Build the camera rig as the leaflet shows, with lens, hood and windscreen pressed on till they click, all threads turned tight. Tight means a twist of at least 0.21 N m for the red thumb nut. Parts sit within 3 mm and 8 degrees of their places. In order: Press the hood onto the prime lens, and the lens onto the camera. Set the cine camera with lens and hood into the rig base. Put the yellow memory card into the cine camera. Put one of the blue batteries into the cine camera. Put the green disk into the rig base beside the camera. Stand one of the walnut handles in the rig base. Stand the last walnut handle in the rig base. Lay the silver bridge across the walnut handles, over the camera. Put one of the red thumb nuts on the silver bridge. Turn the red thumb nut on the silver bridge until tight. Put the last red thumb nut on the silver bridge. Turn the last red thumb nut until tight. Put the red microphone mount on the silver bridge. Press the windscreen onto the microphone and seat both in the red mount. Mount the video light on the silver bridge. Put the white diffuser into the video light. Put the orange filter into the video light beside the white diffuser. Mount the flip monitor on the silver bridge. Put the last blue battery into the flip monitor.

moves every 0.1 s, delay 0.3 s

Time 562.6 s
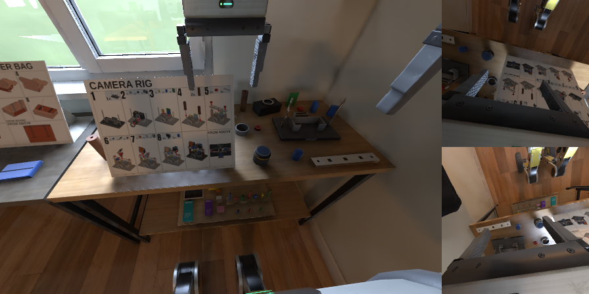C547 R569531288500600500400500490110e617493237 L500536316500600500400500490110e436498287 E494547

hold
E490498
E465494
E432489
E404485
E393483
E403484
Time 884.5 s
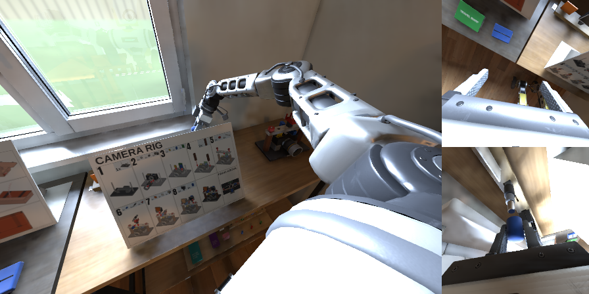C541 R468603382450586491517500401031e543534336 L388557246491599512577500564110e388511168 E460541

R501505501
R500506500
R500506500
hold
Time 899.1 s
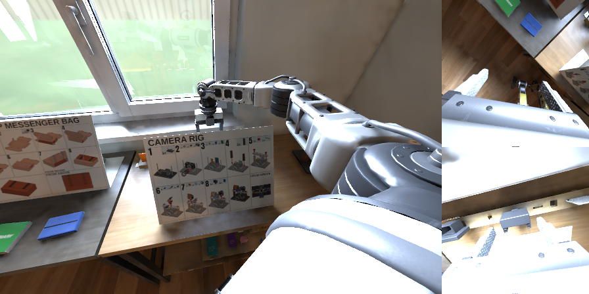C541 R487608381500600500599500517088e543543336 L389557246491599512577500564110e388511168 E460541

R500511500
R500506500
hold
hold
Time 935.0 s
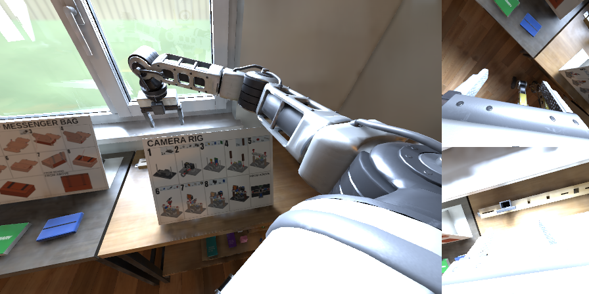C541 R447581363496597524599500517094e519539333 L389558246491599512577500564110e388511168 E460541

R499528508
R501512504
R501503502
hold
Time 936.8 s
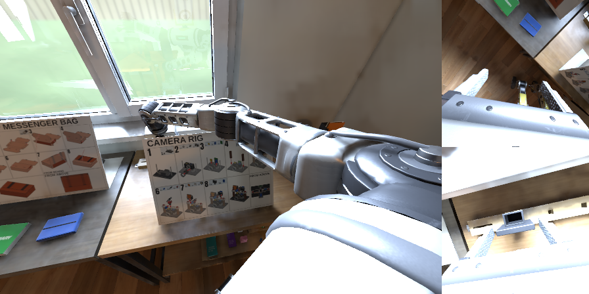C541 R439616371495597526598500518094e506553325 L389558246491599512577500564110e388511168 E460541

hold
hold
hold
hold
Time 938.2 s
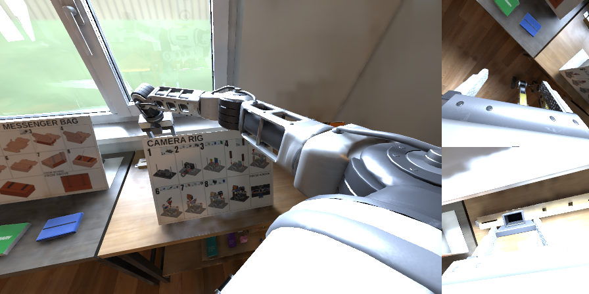C541 R439599368495597526598500518075e509546329 L389558246491599512577500564110e388511168 E460541

R523445487500501500500
R536453491
R546461495e541480509
R554474498499501499500e550482507
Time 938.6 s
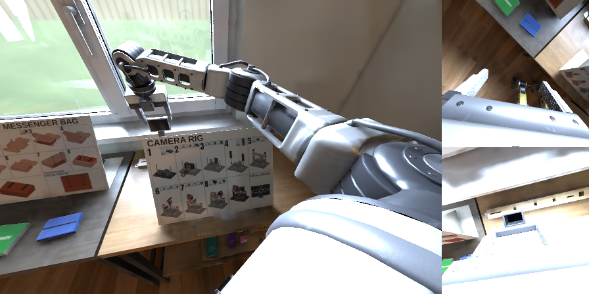C541 R443573362495596526598500518075e514534331 L389558246491599512577500564110e388511168 E460541

R560485501e559485503
R563493503499501500500e562492499
R563497505499501500500
R563500505
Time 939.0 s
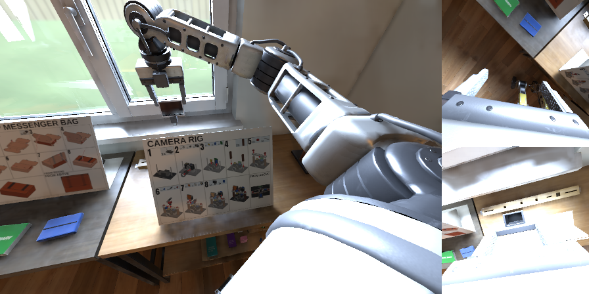C541 R462556359496596526599500517075e532526335 L389558246491599512577500564110e388512168 E460541

R563501505
R563500505500501500500
R562500506
R562500506500501499500
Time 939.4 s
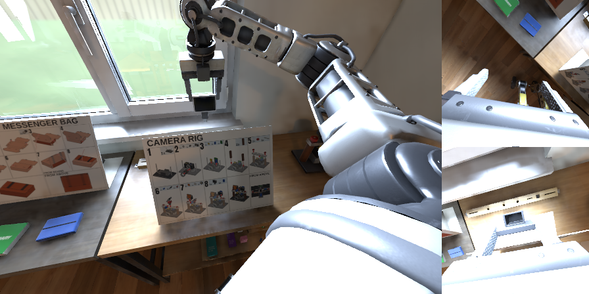C541 R489553361496597526599500516075e558525333 L389557246491599512577500564110e388511168 E460541

R562500505
R562499505500501500500
R562499505500501500500
R562500505
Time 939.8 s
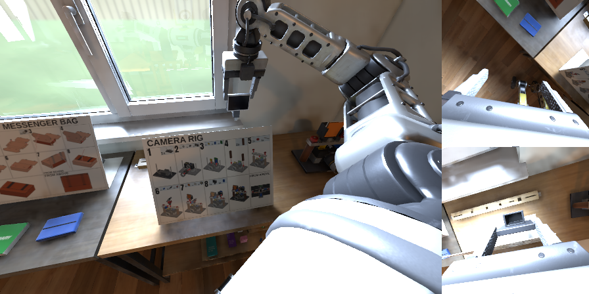C541 R517553363496597526599500515075e580530324 L389557246491599512577500564110e388511168 E460541

R562500505500501499500
R562499505
R562499506500501500500
R562500506500501500500
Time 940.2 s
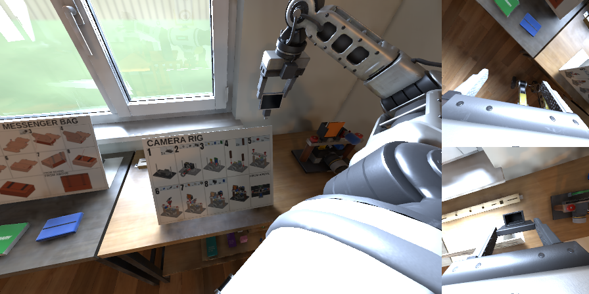C541 R541553365497597526599500514075e596534311 L389557246491599512577500564110e388511168 E460541

R561500505e510506482
R561499505500501499500e508504486
R562499505e507498488
R562499505e506494490
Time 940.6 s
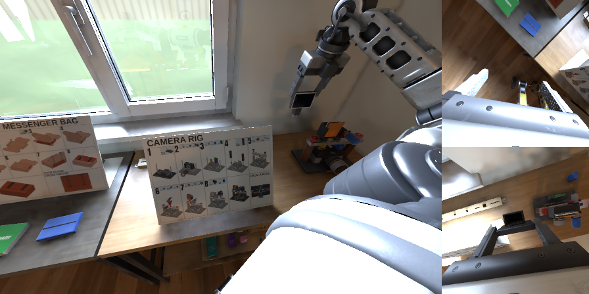C541 R573553368497597525599500512075e604537299 L389557246491599512577500564110e388511168 E460541

R562500506501501500500
R562503506
R560507506
R557516506
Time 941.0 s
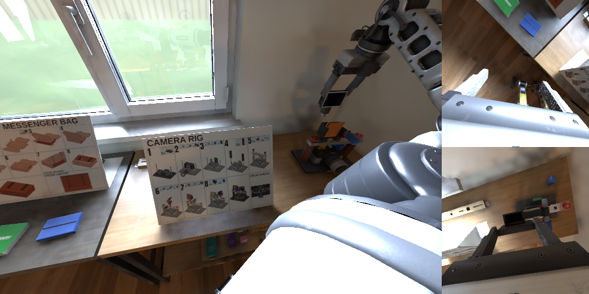C541 R597553370497597525599500511075e607536294 L389557246491599512577500564110e388511168 E460541

R552527506
R541541505
R529549504
R517543502500501499500
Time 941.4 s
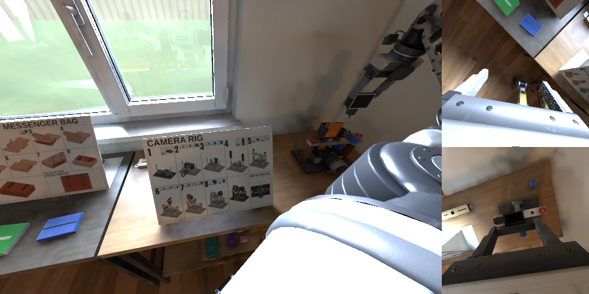C541 R624556372497597526599500511075e606534296 L389558246491599512577500564110e388512168 E460541

R507532502e500509500 Le500500499
R501517501
R499505501
hold
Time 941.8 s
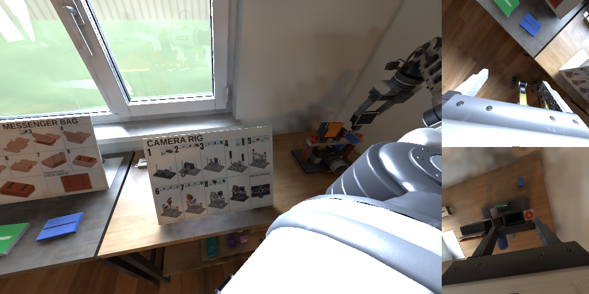C541 R641576373498597526599500510075e605535299 L389557246491599512577500564110e388511168 E460541

hold
hold
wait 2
R500502499502500500500
R499505498503500501500
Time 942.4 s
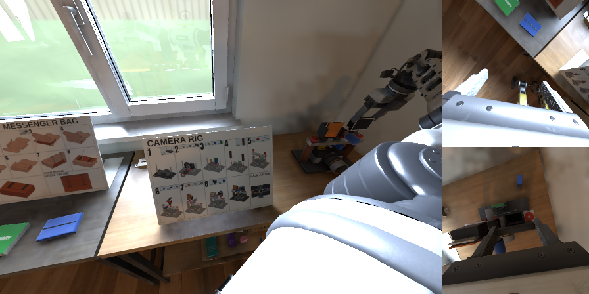C541 R641581374498597526600499510075e605537299 L389557246491599512577500564110e388511168 E460541

R499506498
R500505500
R500505501
R500505500
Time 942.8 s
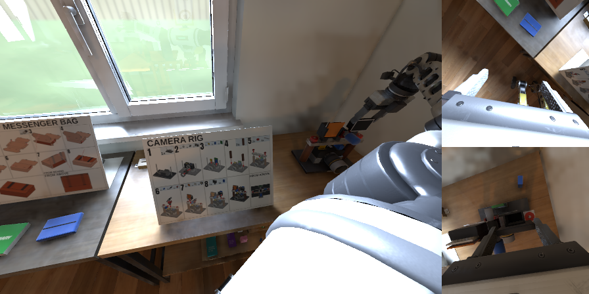C541 R641582373497596528600500510075e606538296 L389557246491599512577500564110e388511168 E460541

R500503499
hold
hold
R499503500
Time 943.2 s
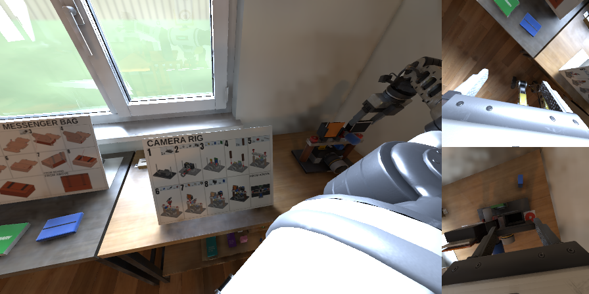C541 R641585373497596528600500510075e606538296 L389557246491599512577500564110e388511168 E460541

R499506500
R500506500
R500504500
R500502500499500500500
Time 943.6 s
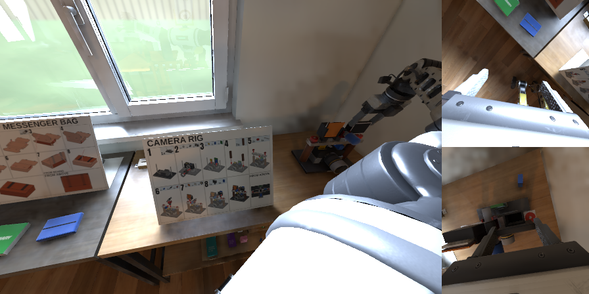C541 R641586373498596528600500510075e606539295 L389557246491599512577500564110e388511168 E460541

hold
hold
hold
R500503500500500500513
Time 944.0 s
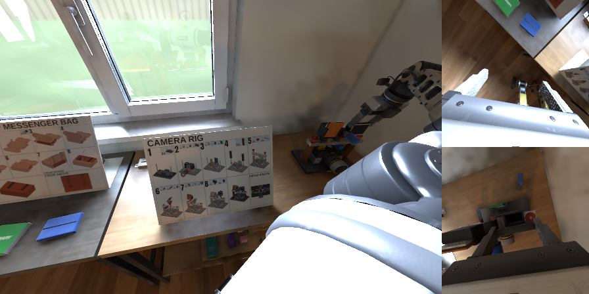C541 R641587373497596528600500510075e606539296 L389558246491599512577500564110e388511168 E460541

hold
hold
hold
hold
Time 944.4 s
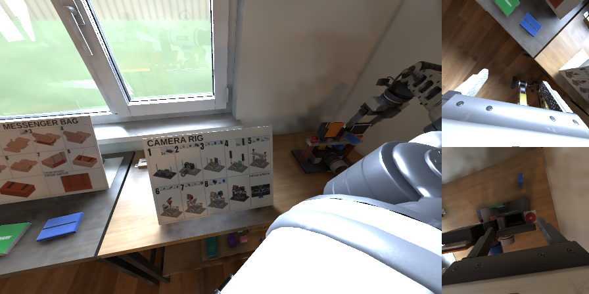C541 R641588373497596528600500510088e606539296 L389558246491599512577500564110e388511168 E460541

hold
R500498499
R500490497
R498481494499500500496
R486474492
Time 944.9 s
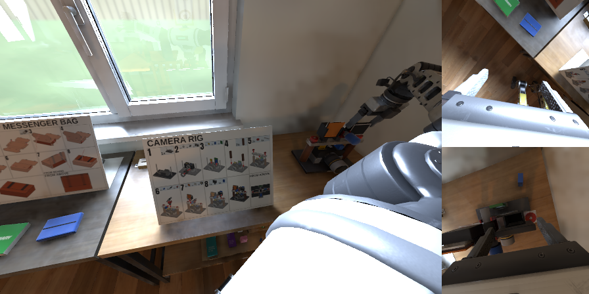C541 R641588373497596528600500510088e606539296 L389557246491599512577500564110e388511168 E460541

R472472491500500500483e510500479
R458479489e510506474
R448488487500500500487e509506473
R444496487e507504477
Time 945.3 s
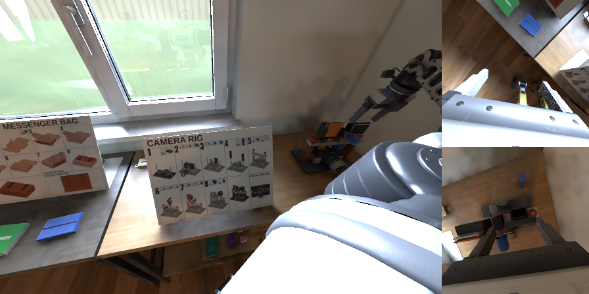C541 R639580371497596527600500510084e608538292 L389557246491599512577500564110e388511168 E460541

R442500486500499501496e504506484
R442500487
R445500488
R455502489499500501500
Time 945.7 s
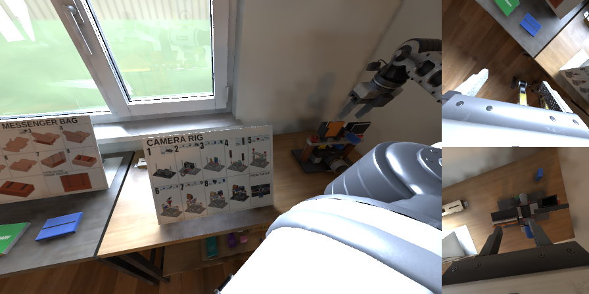C541 R618573366498596528600499510057e612539281 L389557246491599512577500564110e388511168 E460541

R468501492
R484501496e500503501
R495501499
hold
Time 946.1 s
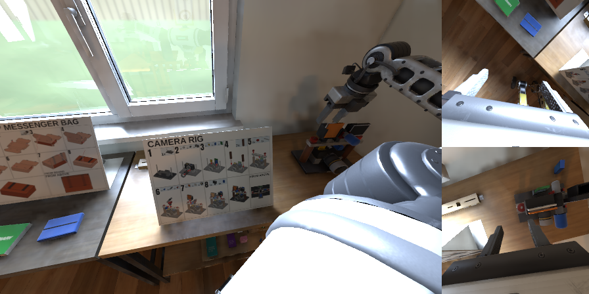C541 R593574360498596528599499510053e613541277 L389558246491599512577500564110e388512168 E460541

hold
B500500501
B500500505
B500500513
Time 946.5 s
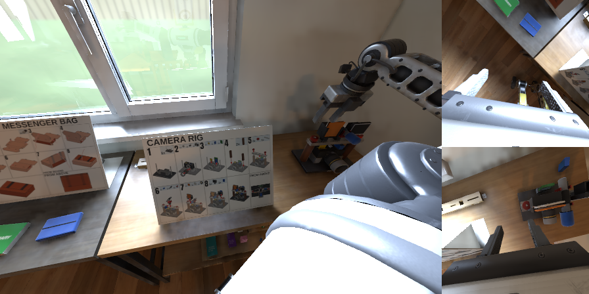C541 R591573359497596528599500510053e613540278 L389557246491599512577500564110e388511168 E460541

B500500522
R499500501 B500500531
L500500499 B500500540
R499500500 B500500548
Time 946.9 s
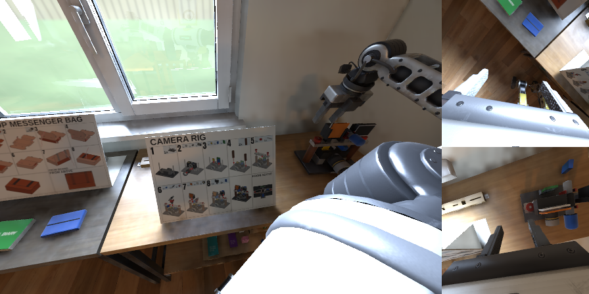C541 R591573359497596528599500510053e613541277 L389557246491599512577500564110e388511169 E460541

L499500499 B500500555
R499500500 B500500562
B500500567
B500500571
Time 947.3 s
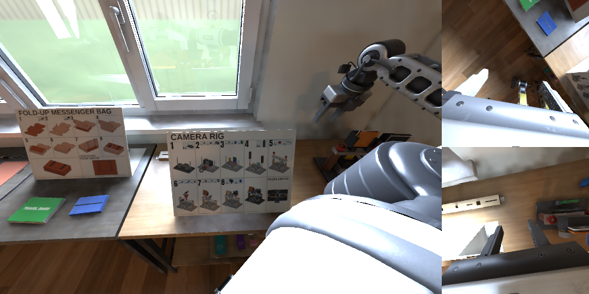C541 R590573359497596528599500510053e614540276 L389557246491599512577500564110e387511171 E460541

R500499500 B500500575
B500500578
B500500579
B500500579
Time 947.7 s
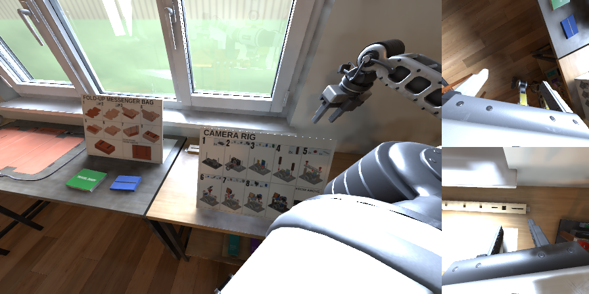C541 R590574359497596528599500510053e613540278 L388557246491599512577500564110e388512168 E460541

R500500500 B500500579
B500500577
B500500574
B500500570
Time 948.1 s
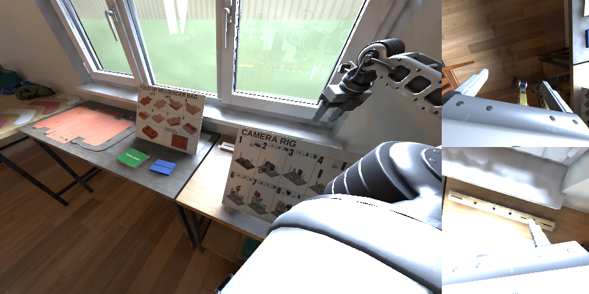C541 R590573360497596528599500510053e613540278 L388557246491599512577500564110e388512168 E460541

B500500565
B500500559
B500500552
B500500545
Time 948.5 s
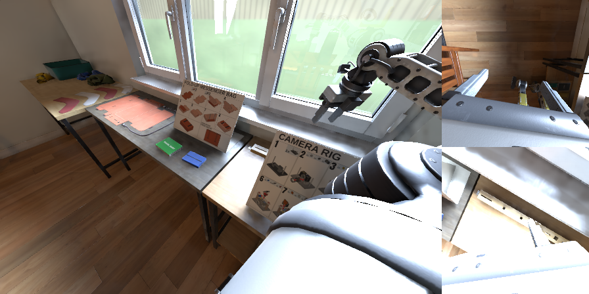C541 R590573360497596527599500510053e613540278 L388557246491599512577500564110e388512168 E460541

R501500500 B500500537
B500500528
L501500501 B500500519
R501500499 B500500510
